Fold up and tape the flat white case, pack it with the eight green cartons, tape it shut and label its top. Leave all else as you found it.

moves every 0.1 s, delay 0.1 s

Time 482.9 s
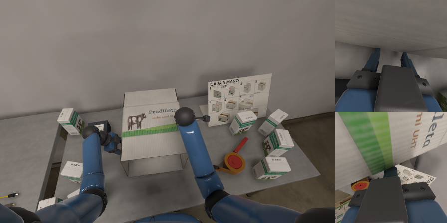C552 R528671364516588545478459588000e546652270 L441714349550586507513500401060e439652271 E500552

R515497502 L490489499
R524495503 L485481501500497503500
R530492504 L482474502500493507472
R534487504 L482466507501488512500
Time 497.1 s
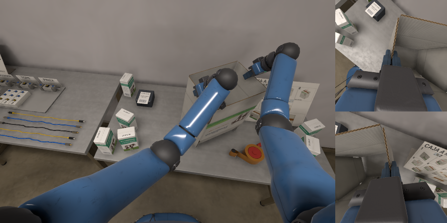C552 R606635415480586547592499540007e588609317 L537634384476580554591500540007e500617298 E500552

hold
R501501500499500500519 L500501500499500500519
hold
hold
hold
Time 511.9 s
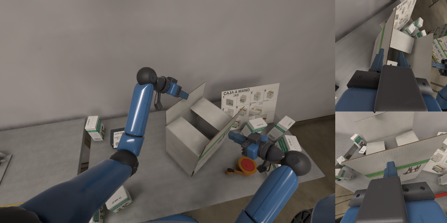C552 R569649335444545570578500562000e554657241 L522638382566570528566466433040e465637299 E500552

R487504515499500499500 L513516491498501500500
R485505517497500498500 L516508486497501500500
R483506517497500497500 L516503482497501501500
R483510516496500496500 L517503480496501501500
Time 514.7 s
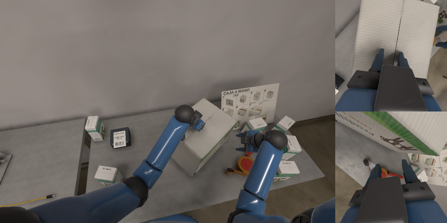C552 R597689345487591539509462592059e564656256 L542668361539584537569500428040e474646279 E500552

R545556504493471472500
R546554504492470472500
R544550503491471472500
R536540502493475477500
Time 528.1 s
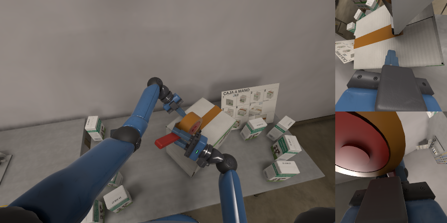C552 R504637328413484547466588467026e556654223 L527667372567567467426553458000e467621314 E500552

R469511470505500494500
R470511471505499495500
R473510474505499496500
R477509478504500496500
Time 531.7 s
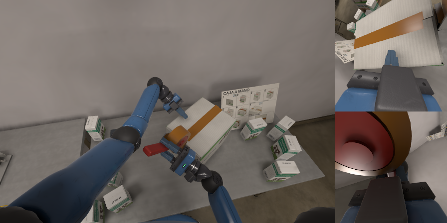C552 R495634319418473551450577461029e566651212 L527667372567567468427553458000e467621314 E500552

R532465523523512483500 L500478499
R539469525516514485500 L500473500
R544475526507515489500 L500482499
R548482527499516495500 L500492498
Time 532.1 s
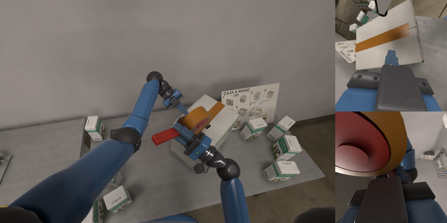C552 R510620328422476558466594492026e558652215 L527658371566567468426552458000e467622313 E500552

R551489528492517502500
R553495529488517507500
R554502529485516511500
R553508529483516514500
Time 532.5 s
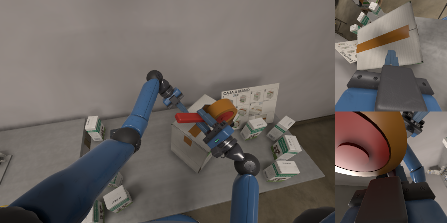C552 R532616341440483578459590488026e552654221 L527657371566567467426552458000e467622313 E500552

R552514528482515516500
R551518526482514517500
R550523525483513516500
R549527523483513515500
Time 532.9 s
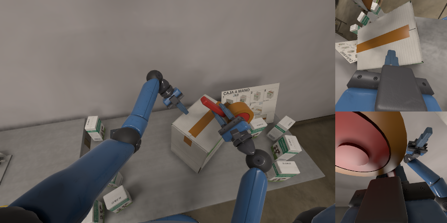C552 R555623352461494592435572477026e550655228 L527657371566567467426552458000e467622313 E500552

R548531521483513514500 L500500500
R547533518483512512500
R546536514482511511500
R545539511481512510500
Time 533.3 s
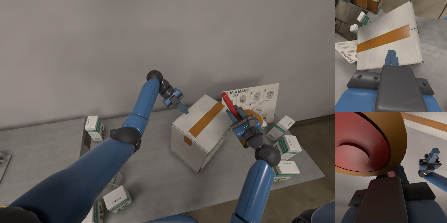C552 R576637361477512597417551475026e553656236 L527657371566567467426552458000e467622313 E500552

R544542506481512509500
R542543502481512508500
R538546497481512508500
R534549494481513508500
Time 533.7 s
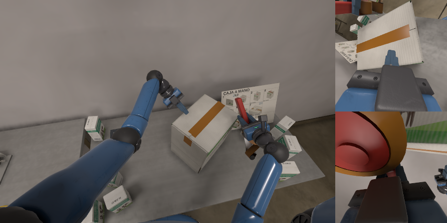C552 R595656363491536593407531479026e557657244 L527657371566567467426552458000e467622313 E500552

R529551490481512508500
R525552487481511507500
R519554486481511507500
R514556486481510506500
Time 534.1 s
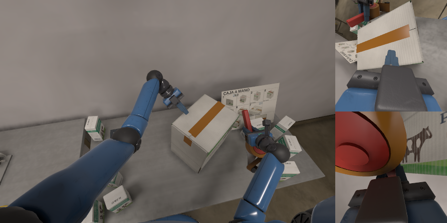C552 R607679359500560580402514489026e560657248 L527657371566567467426552458000e467622313 E500552

R509557486482509505500
R505556487482508505500
R502557487482507504500
R500556488482505503500
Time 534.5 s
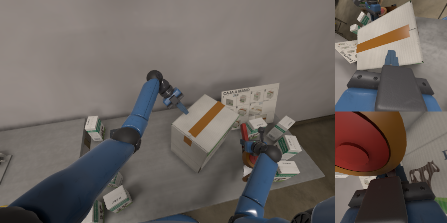C552 R611704354503579562400503500026e562656252 L527657371566567467426552458000e467622313 E500552

R499555490482503503500
R499552491483502502500
R499547493486501501500
R499540495490500500500
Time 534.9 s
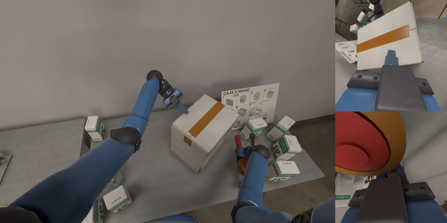C552 R611729350501591541400500504026e567655260 L527657371566567467426552458000e467622313 E500552

R499531497494500500500
R499524497
R499514498
R500507499499500500529
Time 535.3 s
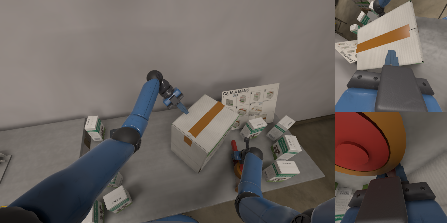C552 R611743349501594535400499504026e571652267 L527657371566567467426552458000e467622313 E500552

R499504499
R499503499499500500500
hold
hold
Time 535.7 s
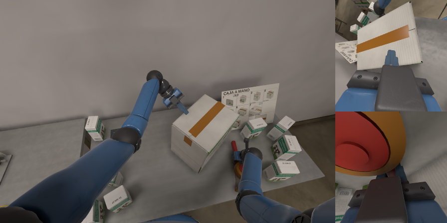C552 R611744350502594535400500505026e573652269 L527657371566567467426552458000e468622314 E500552

hold
hold
hold
hold
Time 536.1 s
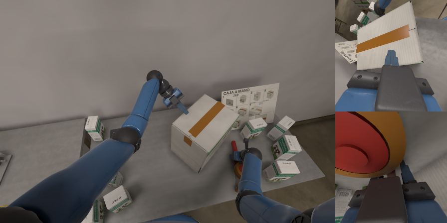C552 R611744349501594534400500505055e572652269 L527657371566567467426552458000e467622313 E500552

hold
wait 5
R500499499
hold
hold
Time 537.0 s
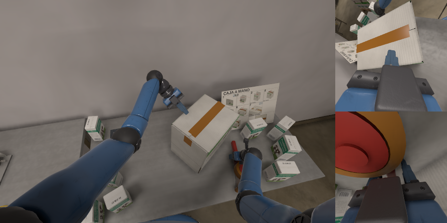C552 R611744349501594534400500505055e572652269 L527657371566567467426552458000e467622313 E500552

hold
R500490501 L496500498494494502540
R499478502 L491500496487487504540
R495465501500496501500 L485501495481480507540
R490456499499491503539 L480503493476474509540
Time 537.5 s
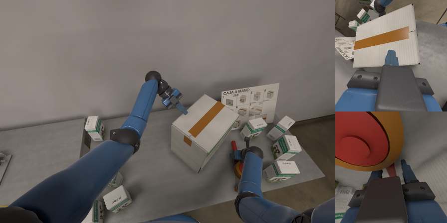C552 R610740349501594534400500504055e571653267 L525657370567566467429546446000e466624312 E500552

R482453493499482505500 L478505492474471510540
R474452487500474507500 L478506492473470510540
R468454481501467509500 L480507491473470509540
R466456478502463511500 L480508490474469508540
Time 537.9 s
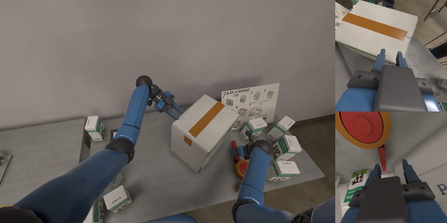C552 R603720346487594532402493480069e568654261 L517659368571565472457509410041e460631306 E500552

R471465480501469509500 L480508489473470508539
R480476486501479506500 L481508487472470507500
R490488493501489504500 L482507486472470506500
R497496498500496502500 L483507485472471506500
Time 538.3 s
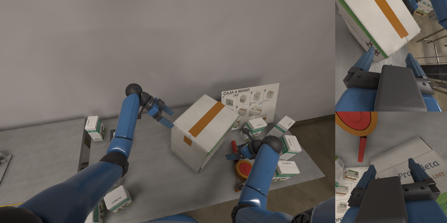C552 R591704339464590524421484440094e567655259 L508663363574564480502467406094e455640297 E500552

L483507484472471506500
L484507482471471506500
L485507481471471505500
L485507480471472505500
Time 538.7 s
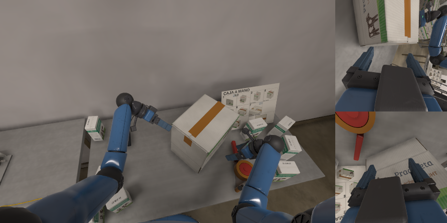C552 R591703338462590522424483437094e567655259 L500666356576564487544435438094e451647286 E500552

L484507479471472505500
L484507479471471505500
L484507479471471505500
L485506480472472505500
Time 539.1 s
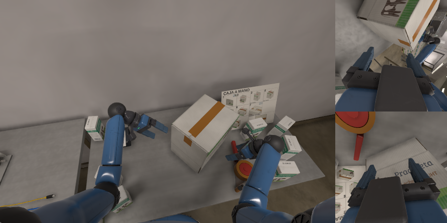C552 R591703338462590522424483437094e567655259 L493669347576565492565424495094e449652274 E500552

L488505483477478504500
L491504488484484503500
L495502494491492501500
L499500498497498500500
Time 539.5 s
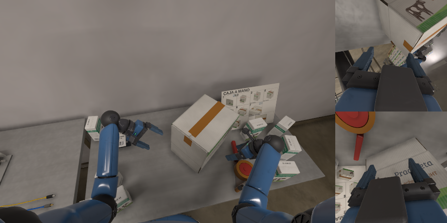C552 R591703338462590522424483437094e567655260 L488672340574568495563435542094e448654266 E500552

L500500500
hold
hold
B497496504
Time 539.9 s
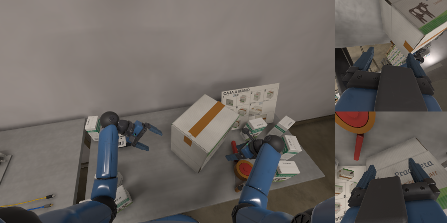C552 R591703338462590522424483437094e567655259 L487672339574567495562436545094e448654265 E500552

B491488510
B485479517
B480473522
B476468526
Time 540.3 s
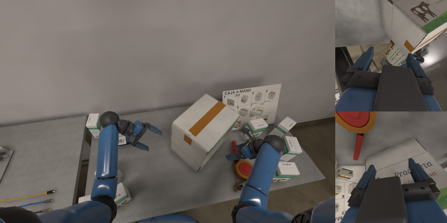C552 R592703337462590522424483437094e569655258 L488672338574567494562436545094e449654264 E500552

B474465529
B474465530
B476468527
B480472523
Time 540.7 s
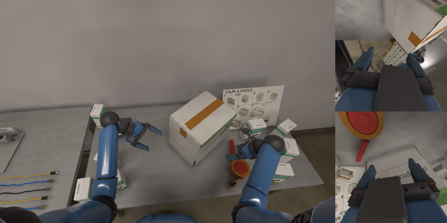C552 R590703338462590522424483437094e567655260 L487671339574568495562436545094e447654266 E500552

B485478519
B490486513
B496494506
B503491507
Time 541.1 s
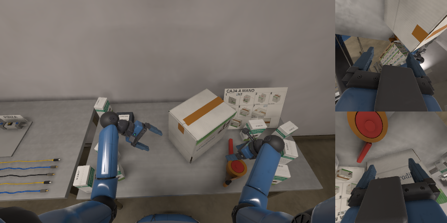C552 R590703338461590522424483437094e566655260 L487671339573568495562436545094e447654266 E500552

B510480517
B517466528
B521457535
B523453538
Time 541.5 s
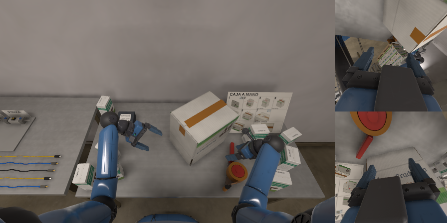C552 R592702339463590523424484437094e571655261 L489672339574567495562435545094e451654266 E500552

B521456536
B517465529
B511478519
hold
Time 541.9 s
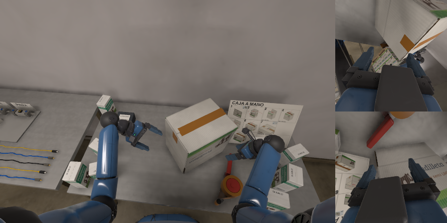C552 R589704338461589522424482437094e564655259 L486672339573568495563436545094e444654264 E500552

hold
hold
hold
hold
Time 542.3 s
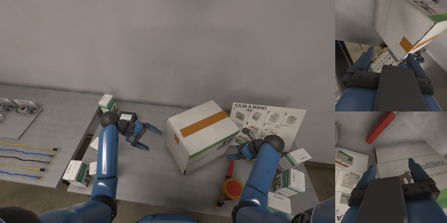C552 R591703338462590522424483437094e569655260 L488672339574567495562435545094e449654266 E500552

hold
hold
hold
hold
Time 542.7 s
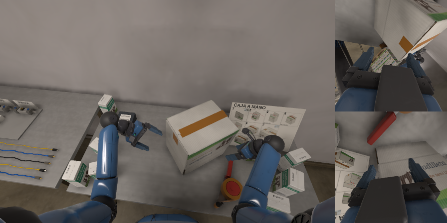C552 R590704338461590522424483437094e566655259 L487672339573568495562436545094e446654265 E500552

hold
R504496505503495502500 L500504506495495500500
R509494512505489505500 L501509516489488501500
R513491520508482507500 L501516527483481501500
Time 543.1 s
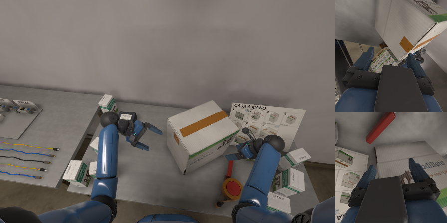C552 R592703339460589523426483435094e569654261 L488672340574567495561437548094e448654267 E500552

R513488526510476509500 L500521534478476501500
R509486528511473509500 L501523536475473502500
R504487527511472508500 L505524535474473502500
R499488524510474508500 L513524530475475502500
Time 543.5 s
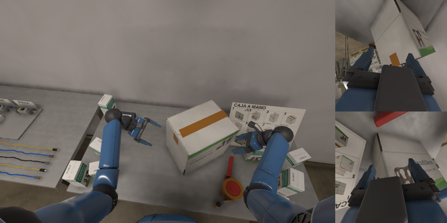C552 R596698349442580518454487412094e580648275 L487681353573568498539459582094e447651275 E500552

R496491521509477507500 L521524523477478502500
R492497516508482506500 L527524516482484502500
R487504512506487504500 L530524509487489501500
R484511507504493502500 L528522504492494501500
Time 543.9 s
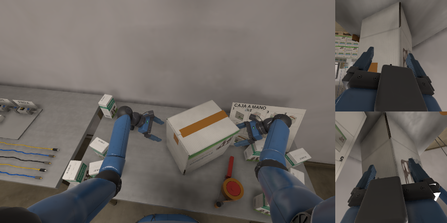C552 R594695358430571506488497401094e590636291 L496692364572569498511492599094e450647285 E500552

R482515503 L523519500
R485514500 L516514498499499500500
R489510500500500500500 L510510498
R493506500 L507506499
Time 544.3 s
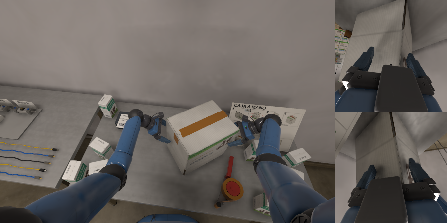C552 R587700360428569504495500400094e588634294 L506700365572569496505501600094e454645289 E500552

R495505500 L505504500
R494504500 L506503500
hold
hold
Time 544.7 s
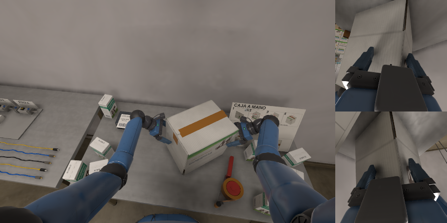C552 R586702361428570504494500400094e589634295 L507702365572569496505500600094e455644291 E500552

R493496500 L504496500
R489489501 L500489500
R478478504 L489477502
R466471505501498502500 L477469502501499498500
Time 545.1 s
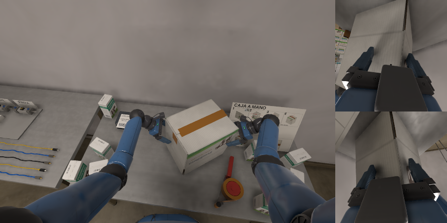C552 R585699361429570504494500400094e587636293 L506700365571570496505501600094e454645289 E500552

R454468506504497504500 L465467503505499495500
R446468508509497507500 L458468504509499493500
R443468509517496509500 L455467505517500490500
R444468509525495511500 L456468505524501488500
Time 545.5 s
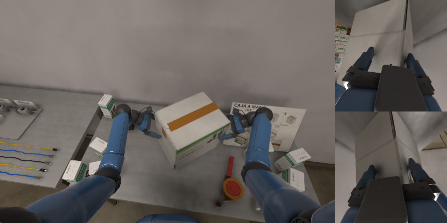C552 R569686365426567508496507400094e578642289 L490686367575567502503493600094e448646286 E500552

R446468508529493512500 L459468505529502488500
R450468507531492512500 L463468504530503488500
R461470505531491511500 L474470503531504489500
R472473503531491510500 L485473503531506489500
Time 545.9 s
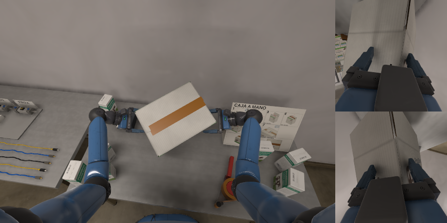C552 R548673369416548526499546411094e570649279 L470673370585548523502454589094e440649279 E500552

R482480502532490509500 L495479502531507490500
R489487500532490507500 L502486501531508492500
R494493499531491505500 L506492501531507494500
R494498499531492504500 L506496500532506495500
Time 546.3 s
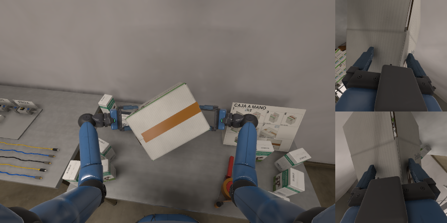C552 R542664371408522532500582442094e569650277 L465664370593523530502419558094e437650277 E500552

R494500499531493502500 L505498500531505496500
R494500499531495501500 L505498500531505497500
R494500499531495500500 L505498499532505498500
R495500499531495499500 L506498499531505498500
